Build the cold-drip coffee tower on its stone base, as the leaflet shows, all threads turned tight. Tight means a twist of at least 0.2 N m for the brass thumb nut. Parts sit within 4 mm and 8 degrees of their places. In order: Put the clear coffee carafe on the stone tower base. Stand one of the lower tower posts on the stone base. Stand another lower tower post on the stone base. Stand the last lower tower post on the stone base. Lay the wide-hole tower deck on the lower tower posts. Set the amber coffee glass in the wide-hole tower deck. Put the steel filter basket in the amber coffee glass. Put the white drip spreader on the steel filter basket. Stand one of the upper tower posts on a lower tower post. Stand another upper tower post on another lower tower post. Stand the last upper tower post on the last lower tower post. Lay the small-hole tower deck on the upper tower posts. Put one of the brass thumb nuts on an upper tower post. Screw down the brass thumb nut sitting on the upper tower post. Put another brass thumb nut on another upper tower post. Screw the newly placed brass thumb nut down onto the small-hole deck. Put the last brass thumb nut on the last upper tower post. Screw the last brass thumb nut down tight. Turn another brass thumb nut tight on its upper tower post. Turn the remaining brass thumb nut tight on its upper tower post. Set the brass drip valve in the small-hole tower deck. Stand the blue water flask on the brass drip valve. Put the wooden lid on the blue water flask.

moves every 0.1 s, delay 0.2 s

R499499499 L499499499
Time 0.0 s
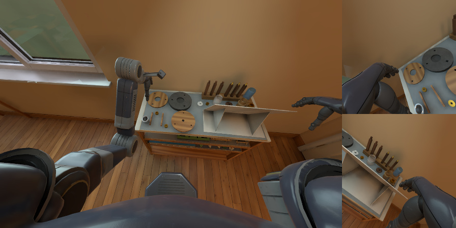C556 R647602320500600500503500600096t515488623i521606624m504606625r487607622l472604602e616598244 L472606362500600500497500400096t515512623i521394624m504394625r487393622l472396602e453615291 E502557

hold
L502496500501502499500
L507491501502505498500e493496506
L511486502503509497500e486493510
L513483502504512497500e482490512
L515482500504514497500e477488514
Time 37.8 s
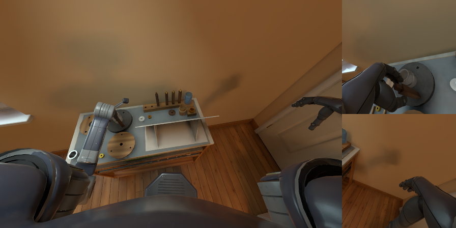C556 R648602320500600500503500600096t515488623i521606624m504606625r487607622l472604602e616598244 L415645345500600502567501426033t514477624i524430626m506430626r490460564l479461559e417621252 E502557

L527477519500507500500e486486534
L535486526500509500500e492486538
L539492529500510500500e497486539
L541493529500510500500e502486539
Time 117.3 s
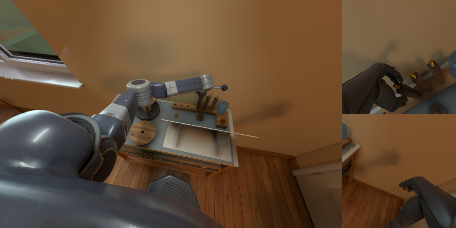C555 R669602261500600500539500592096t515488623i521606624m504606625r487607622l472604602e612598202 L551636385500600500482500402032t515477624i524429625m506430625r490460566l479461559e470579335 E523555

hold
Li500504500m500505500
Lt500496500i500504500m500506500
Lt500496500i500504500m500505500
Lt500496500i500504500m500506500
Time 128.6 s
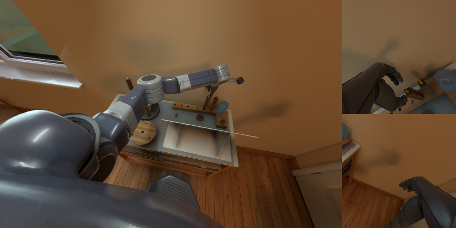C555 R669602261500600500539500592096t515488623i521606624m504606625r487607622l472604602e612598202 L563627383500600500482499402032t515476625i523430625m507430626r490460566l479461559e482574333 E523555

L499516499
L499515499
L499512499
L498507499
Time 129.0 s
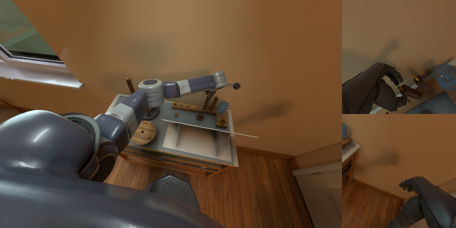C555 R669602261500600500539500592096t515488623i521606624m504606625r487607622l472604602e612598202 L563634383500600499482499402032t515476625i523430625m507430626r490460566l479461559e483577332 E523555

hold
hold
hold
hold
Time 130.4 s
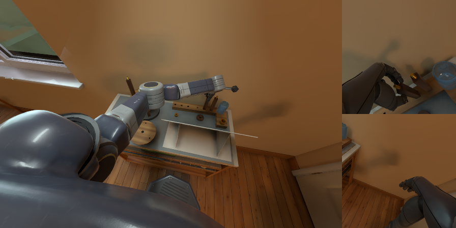C555 R669602261500600500539500592096t515488623i521606624m504606625r487607622l472604602e612598202 L563636383500600500482500402022t515472625i523434625m507435626r490460566l479461559e483578331 E523555

Lt500499499i500505500m500502499
Lt500497499i500501500m499502499
Lt501490497i500502499m499505498r500500499l500500499
Lt501484495i499504498m499507497r500500497l501500497
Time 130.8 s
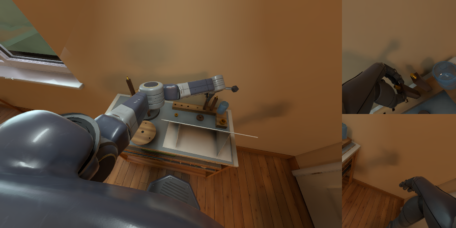C555 R669602261500600500539500592096t515488623i521606624m504606625r487607622l472604602e612598202 L563636383500600500482500402018t515471625i524438626m507438626r490460566l479461559e483578331 E523555

Lt502482494i499507497m500509496
L499494499t501483495r500500497
L499486499r500500497l501500498
L491480499500503499500i499507498l500500498e487492507
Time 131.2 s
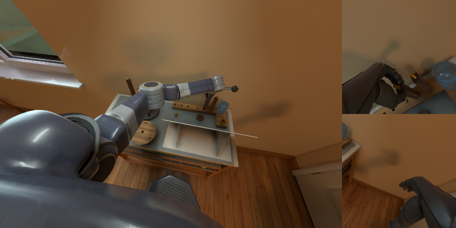C555 R669602261500600500539500592096t515488623i521606624m504606625r487607622l472604602e612598202 L563636383500600500482500402015t515468624i524437625m506439626r490460563l479461557e483578331 E523555

L476480496500507500500r500500497l500500498e468495511
L463481495500510500500r500500497l500500498e454499511
L455482494500512500500e446501508
L451482494500513500500r500499497l500499498e443501504
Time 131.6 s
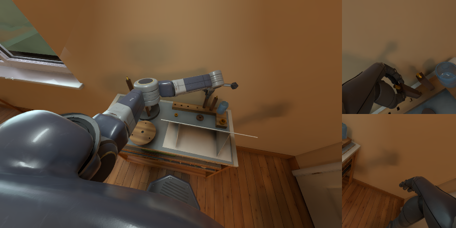C555 R669603261500600500539500592096t515488623i521606624m504606625r487607622l472604602e611598202 L556629382500600500475500403015t515468624i524437625m507439626r490460560l479461555e469576336 E523555

L451482493499514500500e444501499
L451481493499515500500e446500494
L451481493500515500500r499499499l500499499e448498490
L451482493500514500500e450498486
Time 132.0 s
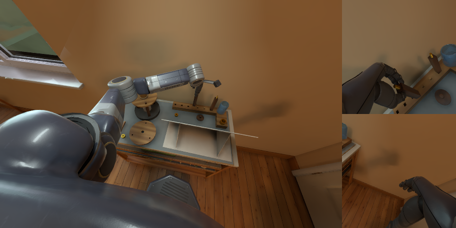C555 R669602261500600500539500592096t515488623i521606624m504606625r487607622l472604602e612598202 L536620379500600500456500410015t515468624i524437625m507439626r490459557l479460552e444576335 E523555

L451482493499514500500e455497484
L451482493499514500500r500498499l500499499e457496481
L451482494500514500500e460498478
L451483494500514500500e464497477
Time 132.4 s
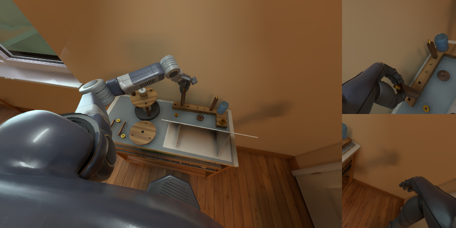C555 R669602261500600500539500592096t515488623i521606624m504606625r487607622l472604602e612598202 L515613376500600500438500422015t515468624i524437625m507439626r490458556l478459552e423576327 E523555

L451483493499514500500
L452482493499514500500
L452482493500514501500
L451482493500514501500
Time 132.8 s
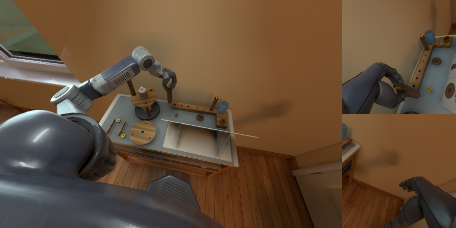C555 R669602261500600500539500592096t515488623i521606624m504606625r487607622l472604602e612598202 L491604373501600500421500439015t515468624i524437625m507439626r490457556l478458551e408575316 E523555

L451482494500514500500e482495480
L454486494500514500500e485495483
L458492494499512500500e489498486
L469501495499509501500
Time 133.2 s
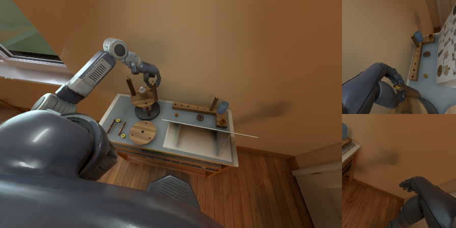C555 R669602261500600500539500592096t515488623i521606624m504606625r487607622l472604602e612598202 L472598370500600501411501455015t515468624i524437625m507439626r490457556l478458551e399574306 E523555

L485510498500505501500
L496513499
hold
hold
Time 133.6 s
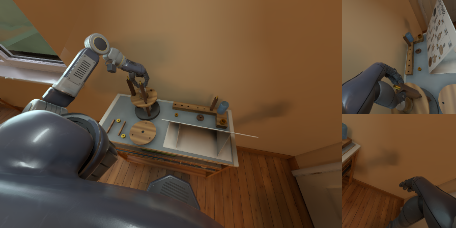C555 R669602261500600500539500592096t515488623i521606624m504606625r487607622l472604602e613598202 L462599369500600500406500465015t515468624i524437625m507439626r490457556l478458551e398576303 E523555

hold
hold
hold
L499500499
L500500499
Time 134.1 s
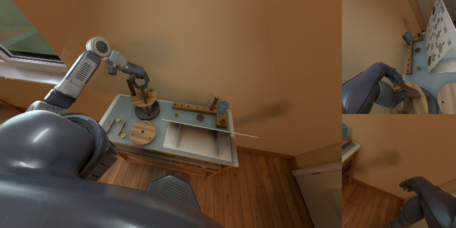C555 R669602261500600500539500592096t515488623i521606624m504606625r487607622l472604602e612598202 L462600369499600500406499465015t515468624i524437625m507439626r490457556l478458551e398576302 E523555

hold
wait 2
L499500499500502500500
L499502499500505500500
L499503500500505499500
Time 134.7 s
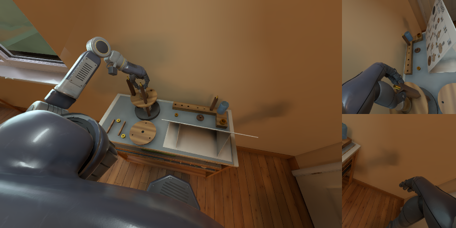C555 R669602261500600500539500592096t515488623i521606624m504606625r487607622l472604602e612598202 L462600369499600500406499466015t515468624i524437625m507439626r490457556l478458551e398576303 E523555

L499504500
L499504499500501500500
L499504498
L500504498
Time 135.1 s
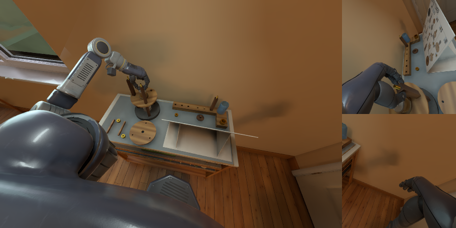C555 R669602261500600500539500592096t515488623i521606624m504606625r487607622l472604602e612598202 L462602369500600500404500471015t515468624i524437625m507439626r490457556l478458551e399578303 E523555

L500504499501500500500
L499504499
L499504499
L500503499
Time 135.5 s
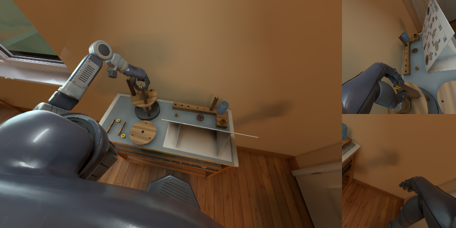C555 R669602261500600500539500592096t515488623i521606624m504606625r487607622l472604602e612598202 L462604369500600500404500471015t515468624i524437625m507439626r490457556l478458551e399579302 E523555

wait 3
Lt500492498i499504499m499504499
L499500499t501500500i500500501m500501500
Lt500501500i500498500m500498500
Lt500503500i500497500m500497500
Lt500503500i500496500m500496500
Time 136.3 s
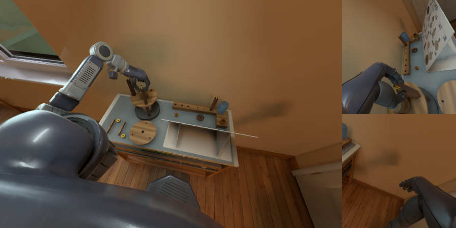C555 R669602262500600500539500592096t515488623i521606624m504606625r487607622l472604602e612598202 L462605369500600501404500471018t516470625i524436626m507438626r490457556l478458551e399580302 E523555

Lt500507500i500493500m500492500r500501502l500501501
Li500496500m500494500r500504504l501503503
Lt500504500r500501505l500501504
Lr500501503l500501503
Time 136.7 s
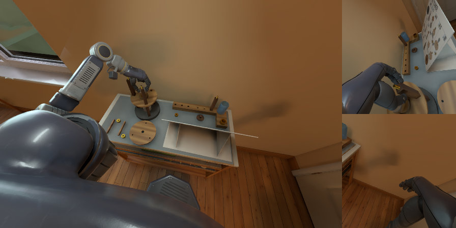C555 R669602261500600500539500592096t515488623i521606624m504606625r487607622l472604602e612598202 L462605369500600500404500471030t515476625i524430625m507430626r490458557l478459552e399580302 E523555

Lm500500499r500499505l501501506
hold
hold
L499492499r500500502
